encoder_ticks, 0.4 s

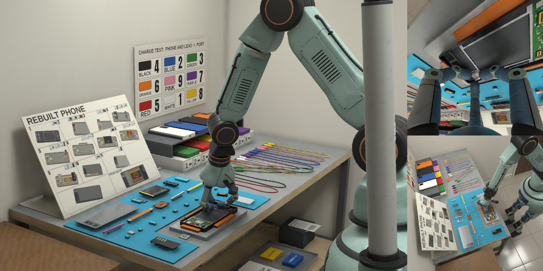R joints -1 29 123 -45 15 15, 439 -35 16, 20 -17 -97, 86 50 9, 16, tips 0 -15 133, 14 8 132, -14 8 133. Torso joints 290. Base. Camera -320 1192 614, 53 -81 -26, -84 -55 1
2034,2373,3446,1532,2214,2219,16,0,-15,133,14,8,132,-14,8,133,290,0,0,2048

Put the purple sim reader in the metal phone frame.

2034,2371,3447,1536,2215,2214,22,0,-20,133,17,10,133,-17,10,133,290,0,0,2048
